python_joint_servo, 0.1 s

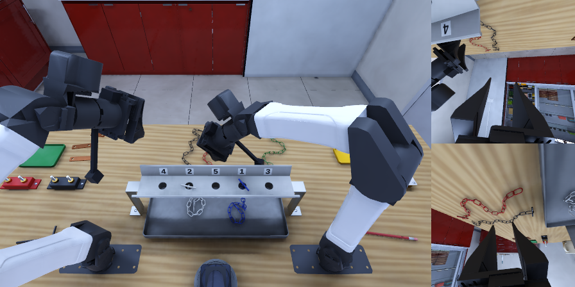R joints 45 9 110 27 81 -26, 347 -5 876, 29 50 -82, -94 32 -14, 34. L joints 23 -34 112 54 91 -4, 294 206 1039, 70 -28 -66, 42 91 6, 47. Head 0 50. Camera -83 0 1441, 64 0 -76, 0 -100 0
right.servo_j([0.782, 0.159, 1.913, 0.469, 1.418, -0.457])
right.gripper.move(0.034)
left.servo_j([0.401, -0.597, 1.955, 0.937, 1.584, -0.067])
left.gripper.move(0.047)
head.move(0.001, 0.871)

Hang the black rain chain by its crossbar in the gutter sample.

right.servo_j([0.890, 0.290, 1.808, 0.510, 1.357, -0.583])
right.gripper.move(0.037)
left.servo_j([0.141, -0.625, 2.076, 0.797, 1.528, -0.068])
